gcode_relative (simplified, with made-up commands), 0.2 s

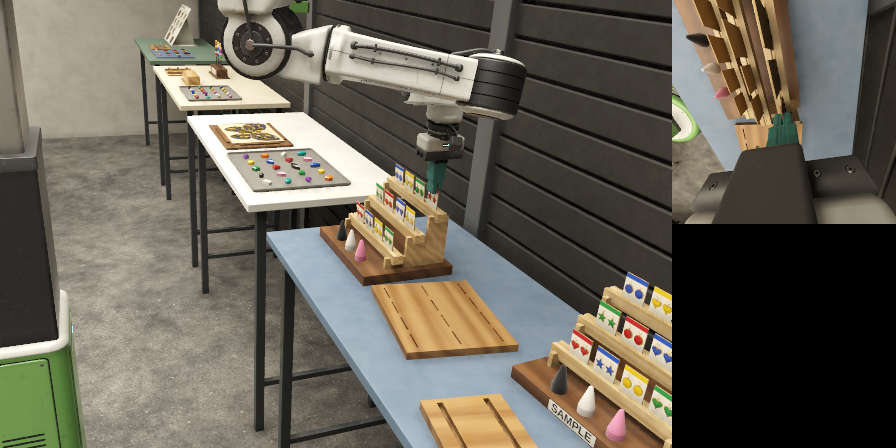R 775 162 200, 0 5 -100, 100 0 0, 1. Base. Camera 50 -1043 671, 35 86 -38, 93 -36 5

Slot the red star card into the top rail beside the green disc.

G91 G1 X0.7 Y2.8 Z-3.1 A-1.6 B-0.1 C-0.1 S0.0
